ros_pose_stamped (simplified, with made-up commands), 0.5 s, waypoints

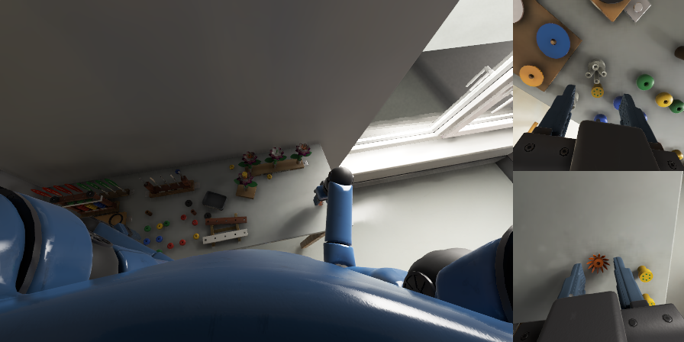R 412 -263 34, 0 0 -100, 25 -97 0, 42. L 197 502 50, 0 0 -100, 69 -72 0, 63. Base. Head 3 62. Camera 94 3 869, 47 2 -88, 5 -100 0
right_pose: {position: {x: 0.4118, y: -0.2627, z: 0.0343}, orientation: {x: -0.992, y: -0.127, z: 0.000, w: 0.002}}
right_gripper: {position: 0.0417}
left_pose: {position: {x: 0.1970, y: 0.5015, z: 0.0496}, orientation: {x: -0.928, y: -0.371, z: 0.000, w: 0.000}}
left_gripper: {position: 0.0630}
base: {forward: 0.0000, left: 0.0000, turn_left: 0.000}
head: {pan: 0.050, tilt: 1.077}

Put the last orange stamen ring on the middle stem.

right_pose: {position: {x: 0.4123, y: -0.2628, z: 0.0172}, orientation: {x: -0.992, y: -0.127, z: -0.001, w: 0.002}}
left_pose: {position: {x: 0.1972, y: 0.5015, z: 0.0496}, orientation: {x: -0.928, y: -0.371, z: 0.000, w: 0.000}}
base: {forward: 0.0000, left: -0.0001, turn_left: 0.000}
head: {pan: 0.048, tilt: 1.077}
